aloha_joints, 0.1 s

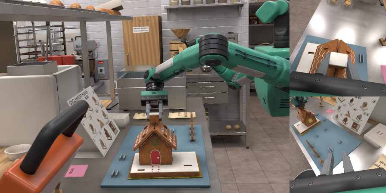R joints 31 63 4 116 -77 81 -19, 530 -351 328, 46 67 -58, 82 -57 0, 22. L joints 115 31 -126 92 -97 108 144, 627 343 213, -3 75 -66, 100 4 0, 37. Torso joints 686. Base. Camera 493 1798 582, 11 -98 -19, -99 -11 -5
[2.004, 0.546, -2.191, 1.614, -1.692, 1.884, 2.512, 0.34, 0.543, 1.104, 0.063, 2.021, -1.344, 1.419, -0.339, 0.20, 0.686, 0.000, 0.000, 0.000]

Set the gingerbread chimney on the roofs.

[1.998, 0.546, -2.191, 1.614, -1.693, 1.880, 2.515, 0.00, 0.543, 1.104, 0.063, 2.021, -1.343, 1.419, -0.339, 0.20, 0.686, 0.000, 0.000, 0.000]
